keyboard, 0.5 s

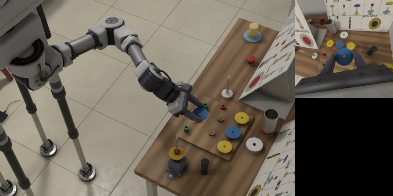R 106 1360 980, 72 69 -12, -17 0 -99, 53. Camera 1528, -4 79 61, 100 5 0

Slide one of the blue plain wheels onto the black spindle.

> a73 r53 s76 e5 x9
